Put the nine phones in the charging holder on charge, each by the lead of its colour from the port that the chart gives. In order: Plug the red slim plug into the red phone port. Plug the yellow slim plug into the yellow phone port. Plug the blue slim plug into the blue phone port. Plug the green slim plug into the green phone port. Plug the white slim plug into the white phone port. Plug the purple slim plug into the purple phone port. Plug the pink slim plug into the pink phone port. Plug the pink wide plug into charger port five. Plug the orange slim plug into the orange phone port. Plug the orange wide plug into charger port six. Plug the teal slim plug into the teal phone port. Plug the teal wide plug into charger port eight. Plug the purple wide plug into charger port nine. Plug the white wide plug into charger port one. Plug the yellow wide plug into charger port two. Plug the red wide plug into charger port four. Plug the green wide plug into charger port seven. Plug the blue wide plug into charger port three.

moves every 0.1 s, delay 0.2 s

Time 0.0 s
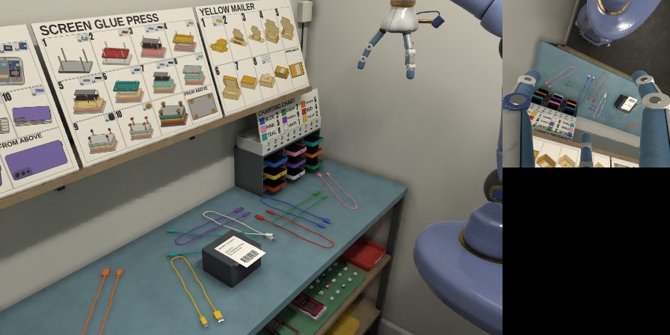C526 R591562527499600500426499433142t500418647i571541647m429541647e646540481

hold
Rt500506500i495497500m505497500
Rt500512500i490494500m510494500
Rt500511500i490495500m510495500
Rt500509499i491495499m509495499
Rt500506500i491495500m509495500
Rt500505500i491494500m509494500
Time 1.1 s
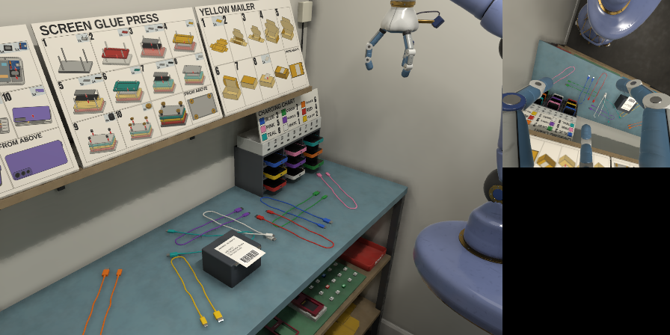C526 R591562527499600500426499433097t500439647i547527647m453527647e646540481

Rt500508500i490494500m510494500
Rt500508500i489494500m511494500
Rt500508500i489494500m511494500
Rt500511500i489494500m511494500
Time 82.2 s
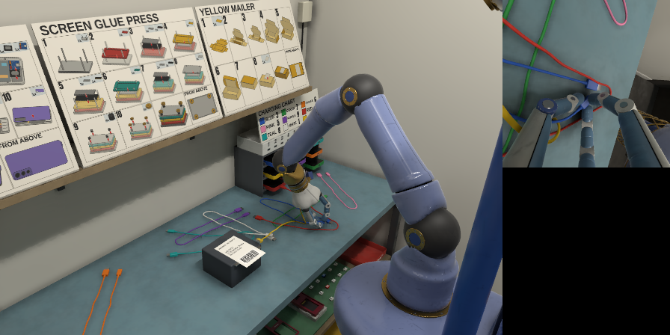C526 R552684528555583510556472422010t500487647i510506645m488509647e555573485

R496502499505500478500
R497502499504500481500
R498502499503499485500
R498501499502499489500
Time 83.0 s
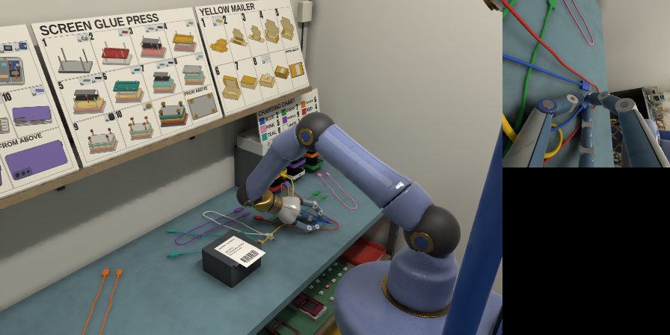C526 R551685528587547516539456419011t500487647i511506645m489509647e537591485

hold
hold
hold
hold
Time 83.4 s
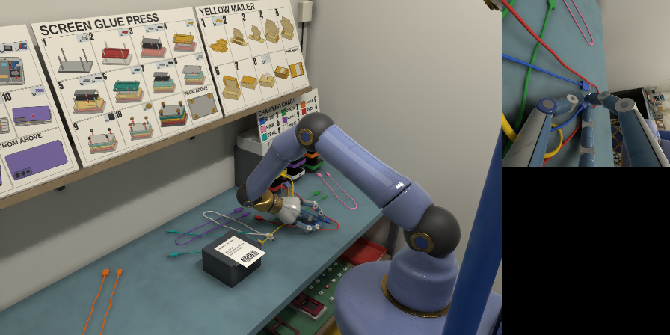C526 R551685528587547516539456419011t500487647i511506645m489509647e537591485

Rt500503499i499500500m503496498
Rt500505498i496498499m505494497
R501497500t500506497i496498498m506494496
R501493500
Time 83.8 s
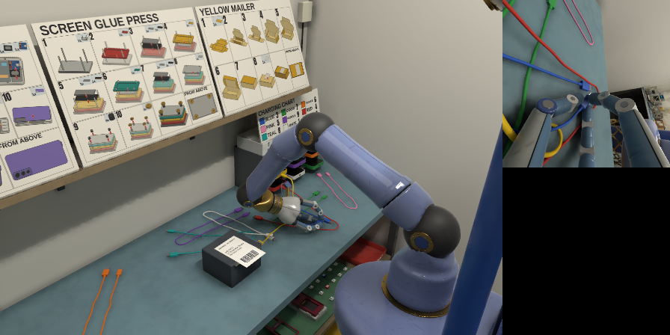C526 R551685528587547516539456419010t500487647i511506645m489509647e537591485

R500488500i498499499m506494497
R500486500t500506497i498499499
R500491500t500507497i497498499m508493496
Rt500508496i496498497m509492494
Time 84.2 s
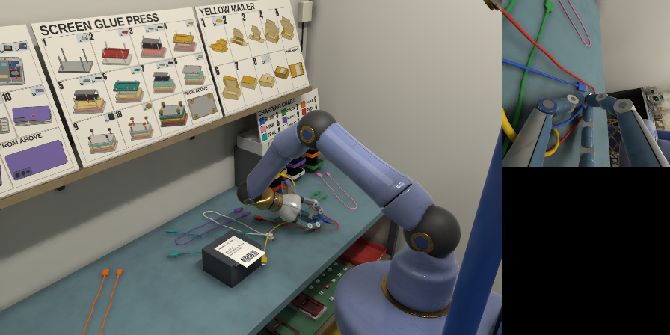C526 R551681528587547516539456419007t500488646i508504644m489509647e539588484

Ri496498498
Rt500508496m509492494
Rt500509496m509491494
Ri496498498m510491494
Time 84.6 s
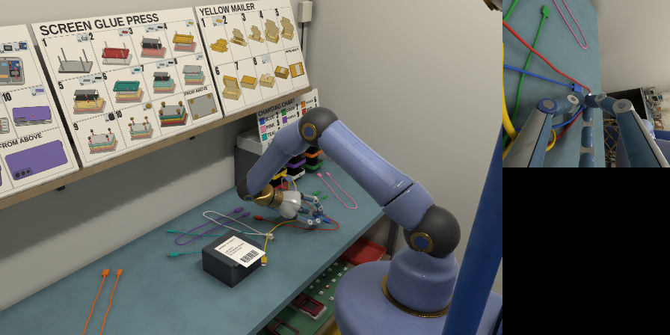C526 R551679528587547516539456419005t500488646i506503643m490509646e539588484

hold
hold
R501493501500507502500t500510495m511490493
R502485502499516506500i496497497
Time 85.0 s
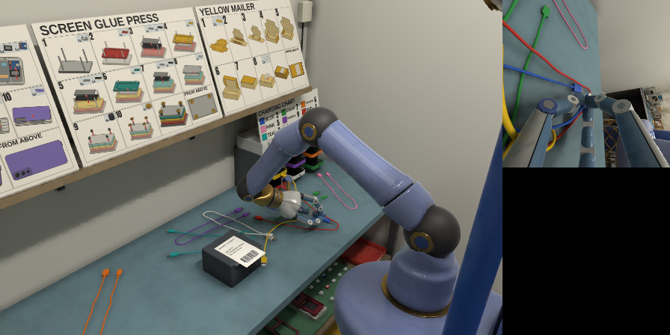C526 R551679528587547516539456419005t500488646i505503643m490509646e539588484

R503478504500524509500
R503472504501530511500t500511495i495497497m512490492
R504469504502532512500i494497497m513489492
R505469503503533513500
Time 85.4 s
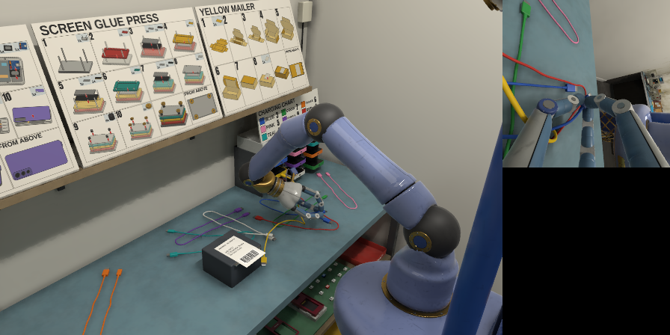C526 R551672528583556493520459411004t500488646i505503642m490509646e546584489

R505470502505534512500i495497497
R505470502506534511500i496497497m512490492
R504469502507533510500t500509495i497498498m511490493
R503469502508534508500m510491493
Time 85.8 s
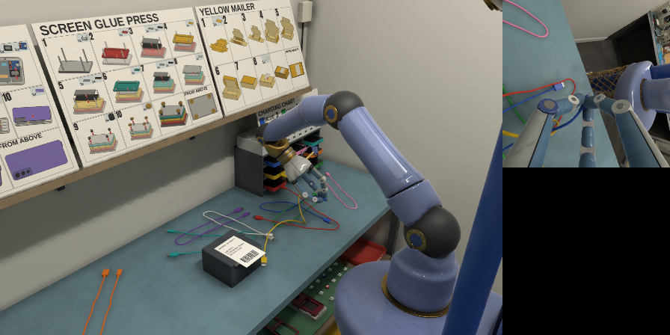C526 R552659529558571461481466408004t500489647i504503642m490509647e559577492

R502469503508535506500t500508496i498499499m510491494
R500469505507535504500
R498469506506535503500i497498498
R496469507505535502500m510490493
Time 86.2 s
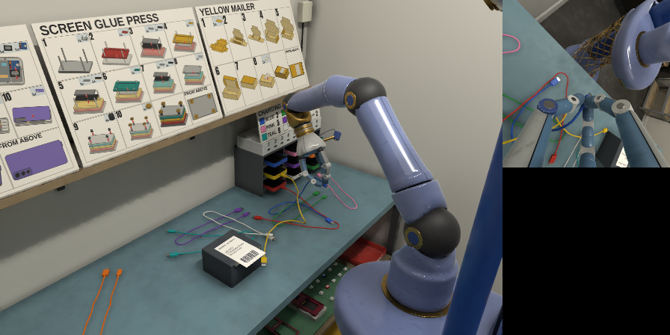C526 R552644530522583449435473429004t500489647i505503643m490509647e569569490

R496469507504535501500
R496469507504535500500
R496469507505535499500
R495469507505535499500
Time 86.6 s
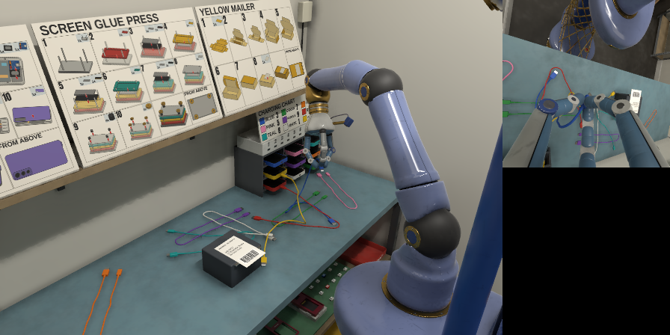C526 R550632533496587450410475464004t500489647i505503642m490509647e576564486

R495469507504534499500
R495469507504534498500
R495469507503535497500
R494468507502535497500
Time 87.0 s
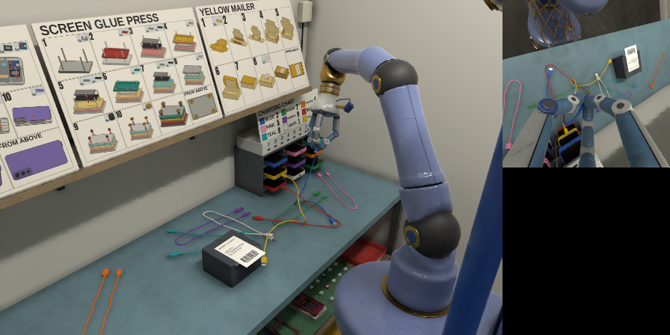C526 R547618537475590465403478513004t500489647i505503642m490509647e579557477

R493466508502535498500
R493465509501535499500
R493464509500535500500
R493464509500535500500
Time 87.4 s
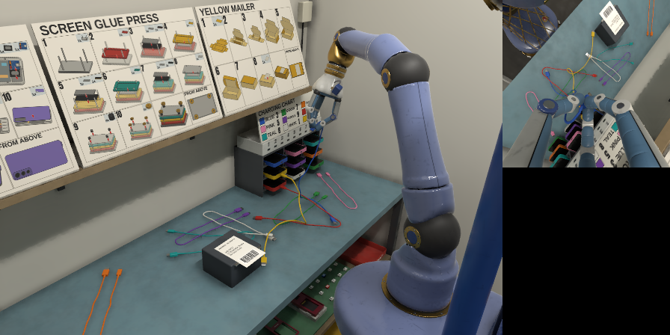C526 R544604541465592485423481561004t500489647i505503642m490509647e581553470

R493463509501535500500
R493463509500535500500
R493462509500536500500
R490464507500535500500
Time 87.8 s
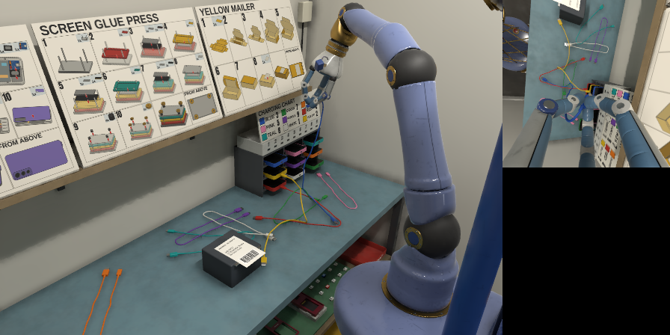C526 R540585546462592507472481594004t500488647i505503642m490509647e580551465

R481468498502530502500
R471474488503524503500
R465483476503515505500
R462493471504506506500
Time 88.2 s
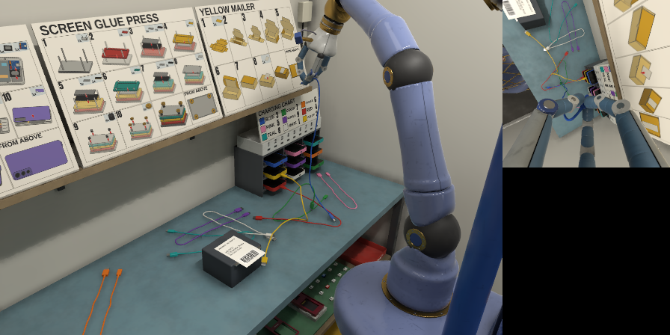C526 R534572547467591524513480597004t500488647i505503642m490509647e577550461

R462498468505501505500
R461499468505499505500
R460499468505499506500
R462501470504500506500i497499499
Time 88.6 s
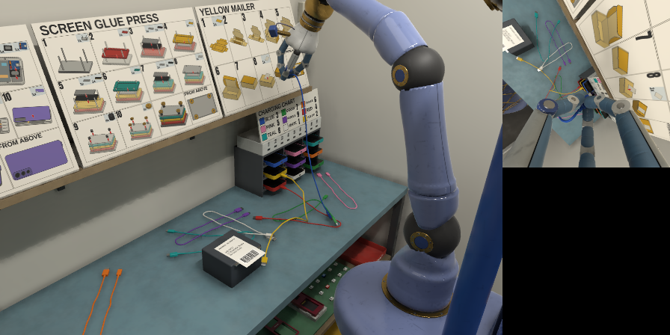C526 R517569534463587532524475594004t500488647i505503642m490509647e580546449

R471512478503500504500
R481526489502500503500
R498535504500499501500
R514539517498499498500
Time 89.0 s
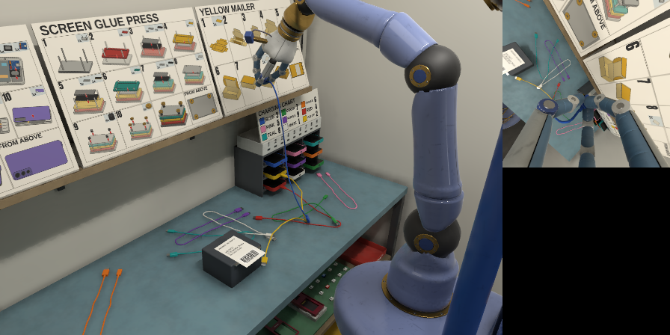C526 R501572524457582537525471592004t500488647i504503643m490509647e583545444

R522540524497500497500
R522540524498500497500i498500499m509491494
R522540523498500498500
R521540522
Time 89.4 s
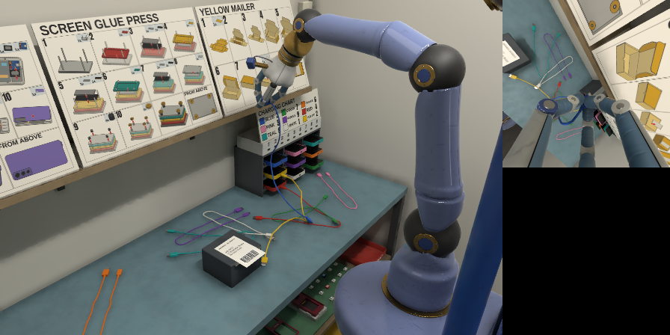C526 R507590531459584535524473593004t500489647i504503643m490509647e584545445

R522540522501500501500
R522540522503500504500
R522540521505500507500
R523540521506500508500
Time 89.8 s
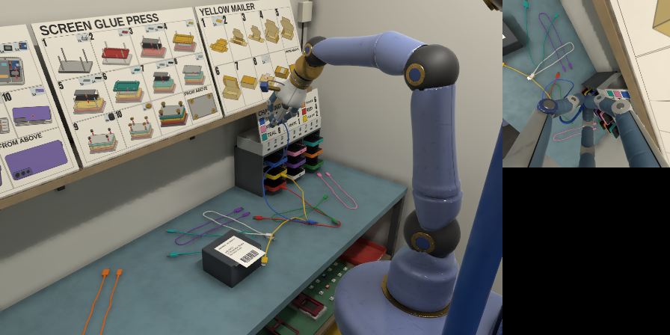C526 R517608541458584535524473593004t500489647i504503643m490509647e583546448

R523539520507500508500
R523539521507500509500
R523540521507500509500
R523540522507500509500
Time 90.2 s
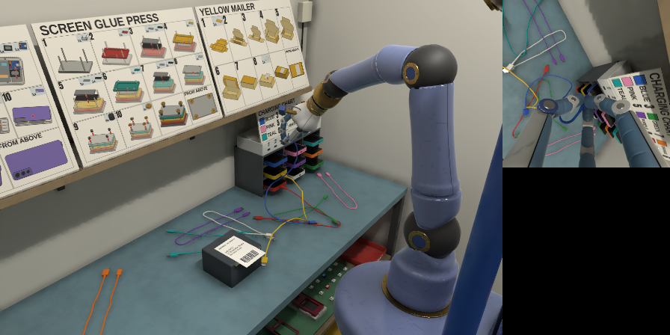C526 R527626550449575542528468591004t500489647i504503643m490509647e583547454

R521540523507500509500
R517539524507501508500
R506533524506501506500e489519537
R494526521504500504500
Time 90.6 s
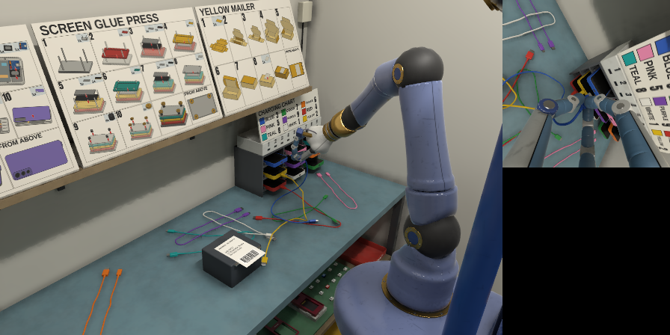C526 R537644560441564549532464587004t500489647i504503643m490509647e582552469

R488518516
R488510511
R492504506
hold
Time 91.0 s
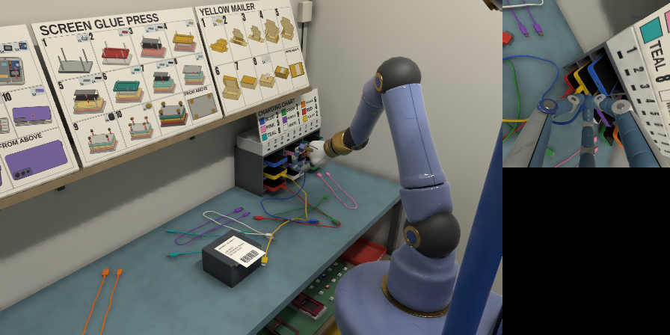C526 R535655569438560551534461586004t500489647i504503643m490509647e578559480

R499499500
hold
hold
Ri498498499
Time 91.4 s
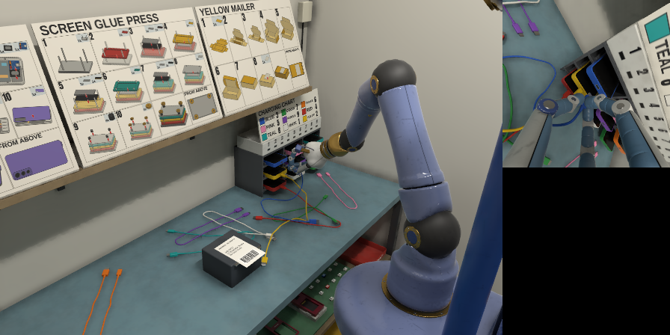C526 R534655569438559552534461586004t500489647i504503643m490509647e577559480

hold
hold
hold
hold
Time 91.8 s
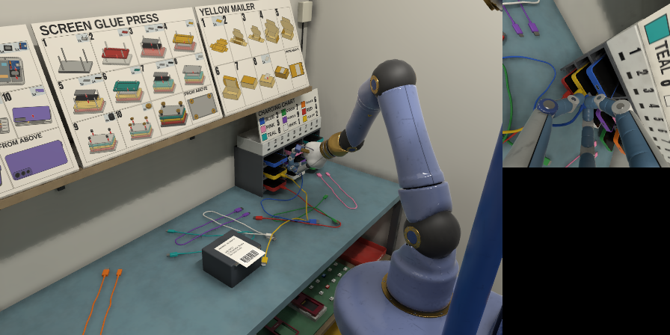C526 R534655569438559552534461586004t500489647i504503643m490509647e577559480

hold
hold
Rt500507497i499499499
hold
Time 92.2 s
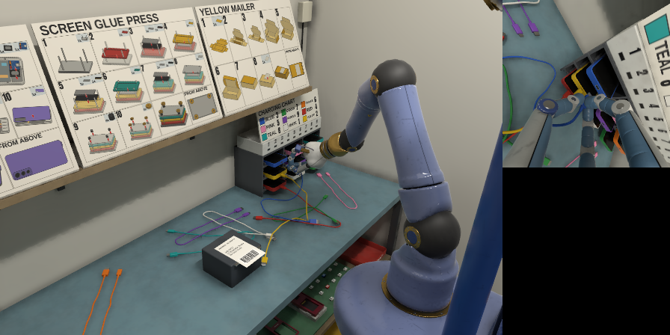C526 R534655569438559552534461586004t500489647i504503643m490509647e577559480

hold
hold
hold
Rm508492495
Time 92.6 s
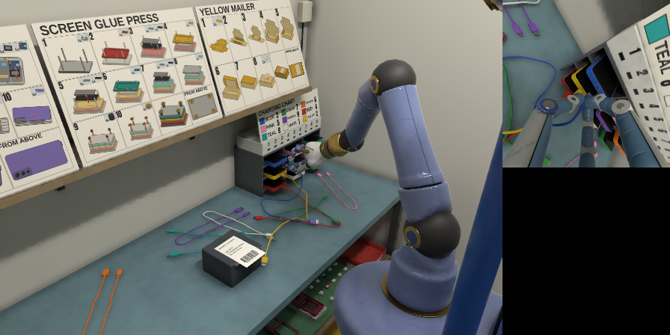C526 R534655569438559552534461586005t500488647i505503643m490509647e577559480

hold
hold
hold
hold
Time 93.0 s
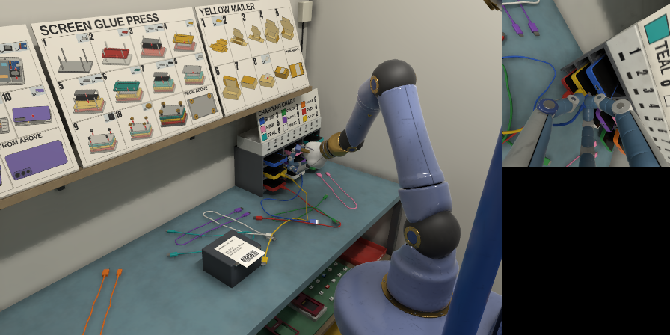C526 R534655569438559552534461586005t500488647i505503643m490509647e577559480

R499499501500501500500
R495498504498507497500
R491498506495512494500
R492498505497509495500
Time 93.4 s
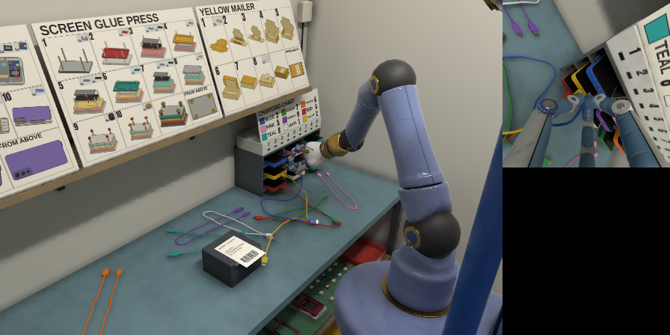C526 R534655570439560553536461585005t500488647i505503643m490509647e576559479

R495499504499504498500
R497499503
R499500501
hold
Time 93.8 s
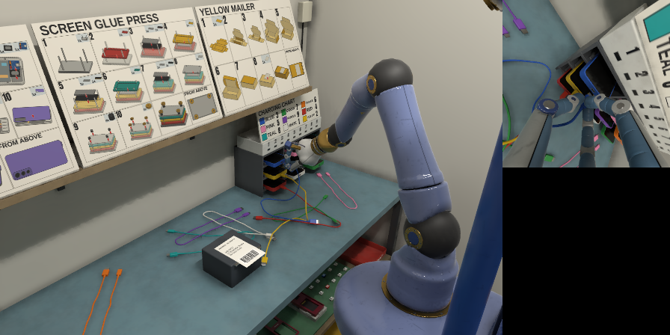C526 R531655572449565556543463582005t500488647i505503643m490509647e574558478

hold
hold
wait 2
R499499500500499500500
R498499501501498499500
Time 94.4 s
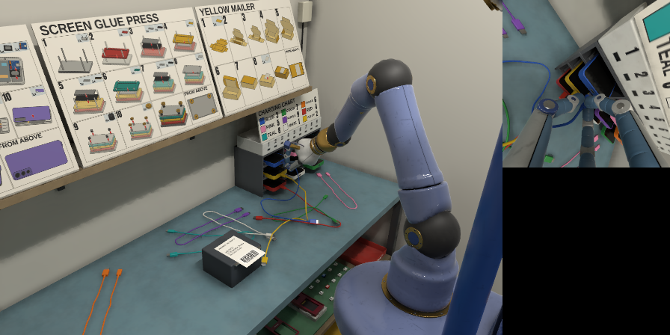C526 R531655572449565556543463582005t500488647i505503643m490509647e574558478

R497499502
R497499502500499500500
R498500502
R498501502
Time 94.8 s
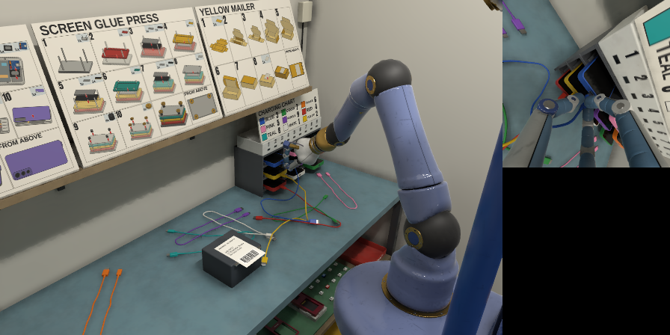C526 R530654573448565555541462583005t500488647i505503643m490509647e574559478

R498501502
R497501503
hold
R497501502t500508496i499499500m509492494
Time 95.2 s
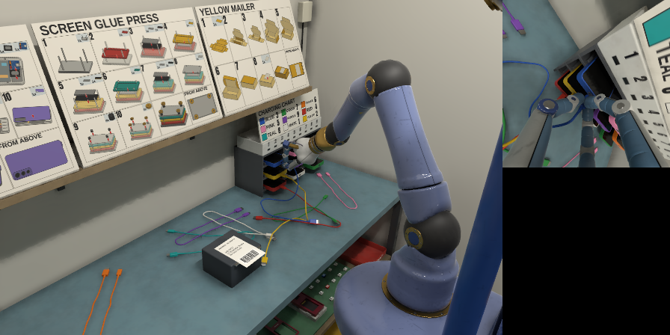C526 R529655574448565555541462583004t500488647i504502642m489509647e574559479

hold
hold
Rt500509495i499498499m511492493
Rt500510495i498498499
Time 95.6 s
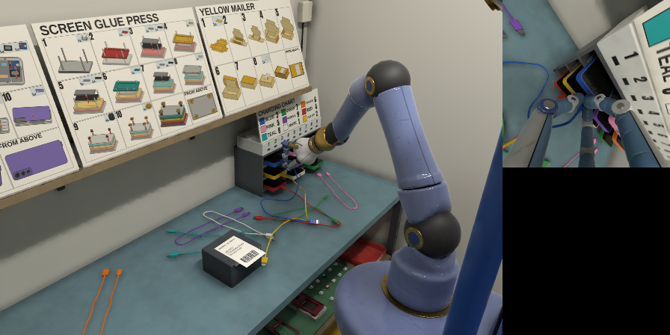C526 R529655574448565555541462583005t500488647i504502642m489508647e574559479

Rm512491493
Rt500512494i496496497m514490491
Ri495496497
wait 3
R497501502
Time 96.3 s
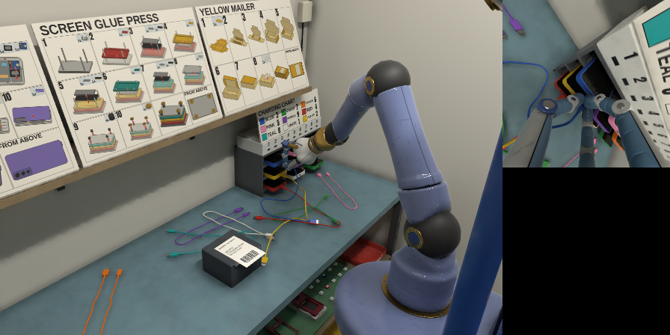C526 R529655574448565555541462583004t500488647i504502642m490508646e574559479

R497501503
R496502503
R495502504
R495501504
R494501505
R494502505
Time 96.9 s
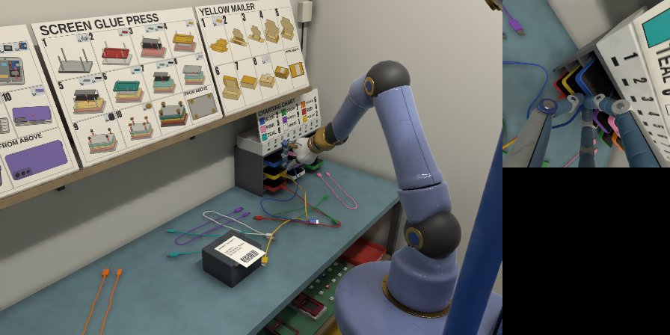C526 R529655574448565555541462583004t500488647i504502642m489508646e573560479

hold
Ri496497498m515491491
hold
hold
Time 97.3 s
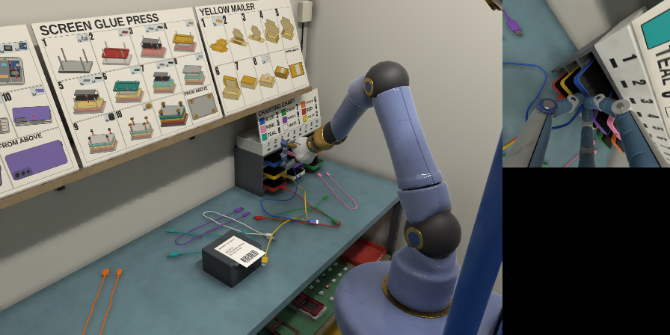C526 R528655575448565555541462583004t500488647i504502641m490508646e573560480

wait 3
R498501501
R500500499t500510495i498497499m512493493
Rt500503498i499499499m504497498
Rt500499500i500500499m499499500
Rt500498500i501500499m498500500
Rt500498500i502501500m498500500
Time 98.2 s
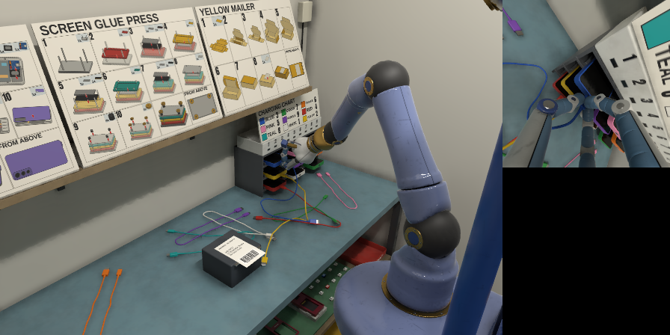C526 R528655574448565555541462583005t500488647i504502642m489509647e573560479

Rt500498500m498500500
Rt500494500i506504502m495502500
Rt500492500i510506503m492503499
Ri511506504m494502500
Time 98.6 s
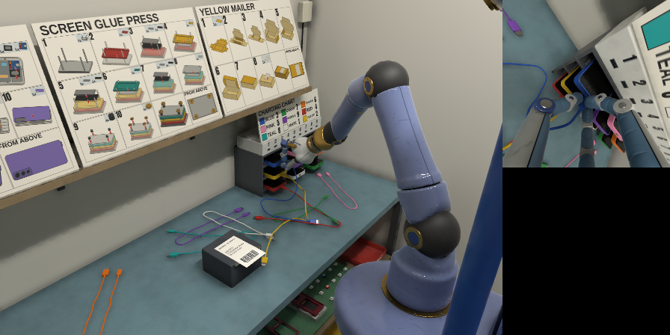C526 R528655575448565555541462583012t500484647i507504642m486510647e573560479

Ri508505503m497500500
Ri505503502
Ri503502501
hold
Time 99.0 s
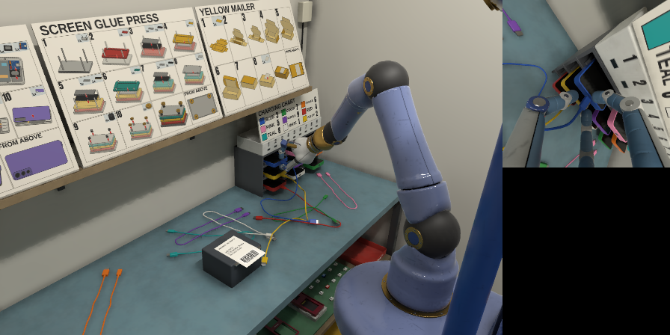C526 R528655575448565555541462583028t500478647i518510646m480512646e573560479

hold
R503500498
R506500495
R509500492
R511500490
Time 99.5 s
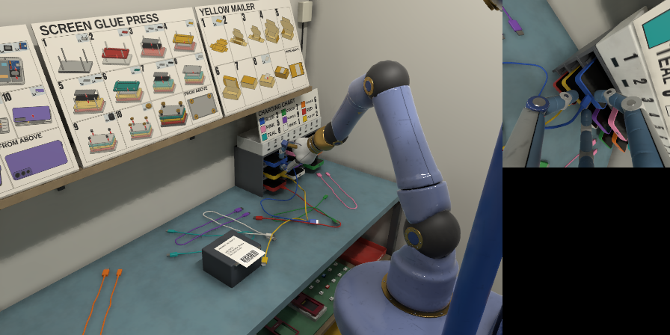C526 R529655574448565555541462583029t500478647i519511646m480511646e574559479

R510500492
R507501494
R504500497
hold
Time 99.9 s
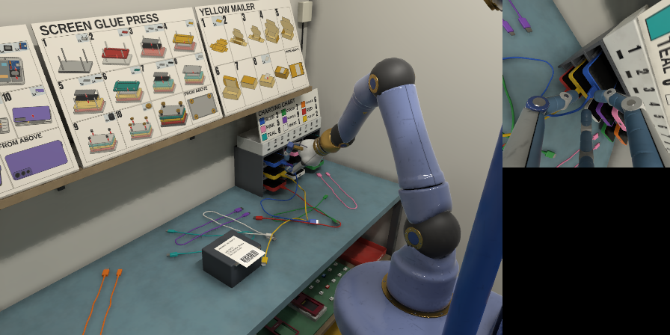C526 R533655570448565555541462583029t500478647i519511646m480511646e575557477

R500500500
hold
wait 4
R507498495t500504500i497498500m504498500
R514496488t500501500i499499500m501499500
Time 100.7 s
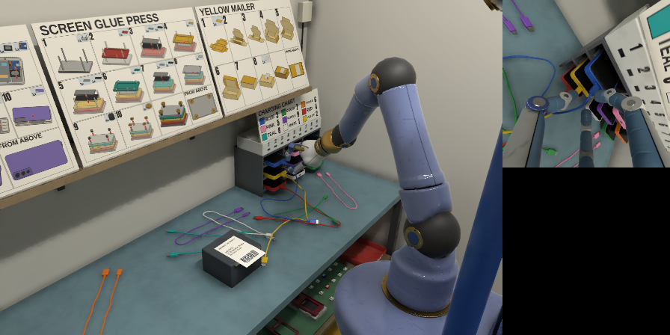C526 R534655570448565555541462583029t500478647i519511646m480511646e575557476

R521493481t500502500i499499500m501499500
R525492477t500501500i499499500m501499500
R525493478
R522494481
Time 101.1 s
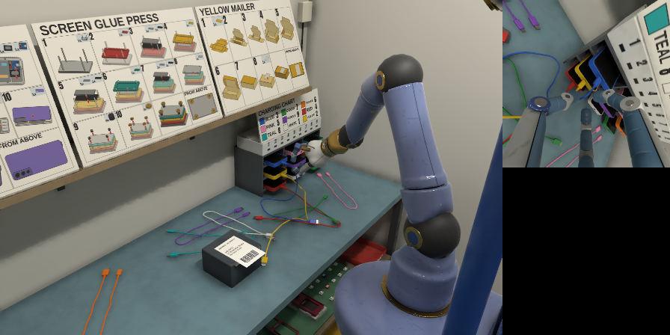C526 R541653563448565556541462583025t500480647i518510647m482510647e580553470

R516496486t500501500i499500500m501499500
R511497490i499500500
R506498495i499500500m501499500
Rm501500500
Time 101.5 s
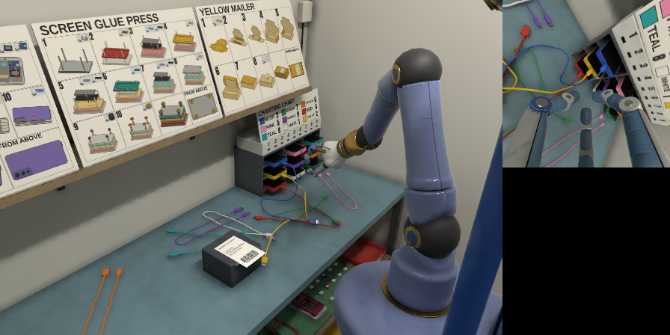C526 R549650556448565556541462583022t500481647i516509646m483509647e584550464

hold
hold
R499500500
R499500501499501501500
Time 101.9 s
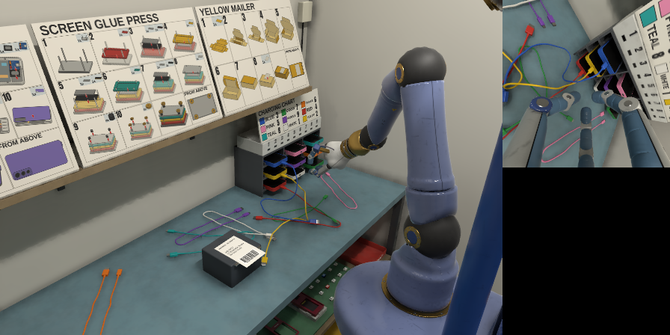C526 R550650555448565555541462583021t500481647i516509646m484509646e584550464

R497500503497502503500
R496500506495502504500
R494501508493503505500
R493502509491504507500
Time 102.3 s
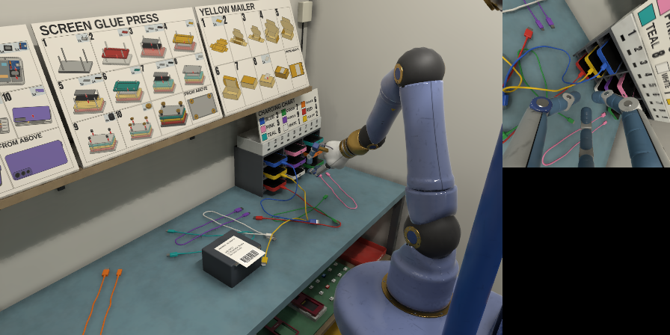C526 R549650556446565554544467584021t500481647i516509646m484509646e584550465

R493503510489505508500
R493504511486506508500e490508515
R492506511484506507500e488510516
R493509510482508506500e489511517
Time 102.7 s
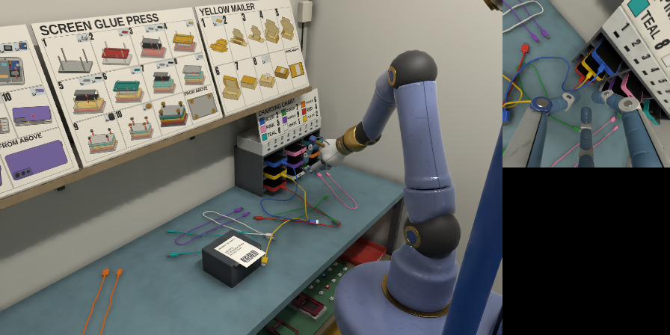C526 R546651561443567547553487584021t500481647i516509646m484509646e581553471

R496511509479510505500
R498513509477511503500
R500516508477512500500
R504517507476515497500e489516518
